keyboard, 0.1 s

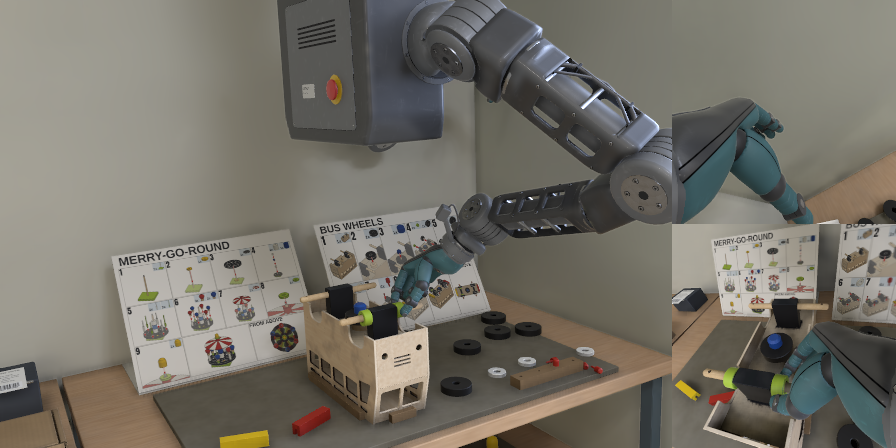R 93 395 1194, -51 76 -41, -45 18 88, 12, tips 15 29 124, 15 66 125, 7 45 63, -10 44 55. L 406 37 1625, 0 100 0, -89 0 -45, 96, tips 15 12 123, 21 -106 124, 4 -106 125, -13 -107 122. Base. Camera 589, -1 19 98, 100 6 0

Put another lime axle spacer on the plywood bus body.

R> x12 thumb 1 -4 1 index -1 4 1
